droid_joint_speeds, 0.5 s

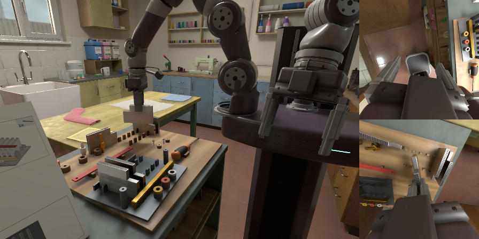R joints 87 17 16 107 0 39 -18, 76 -556 150, 0 -1 -100, -93 -36 1, 11. L joints -50 -1 9 130 -17 28 41, 287 -39 214, 27 -11 -96, -40 -92 -1, 94. Torso joints 731. Base. Camera 678 -71 365, -84 -43 -33, -46 89 1

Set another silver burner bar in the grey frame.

[-0.35, -0.15, 0.07, 0.18, -0.02, -0.09, -0.94, 1.00, 0.00, 0.00, 0.00, 0.00, 0.00, 0.00, 0.00, 0.00, 0.000, 0.000, 0.000, 0.000]
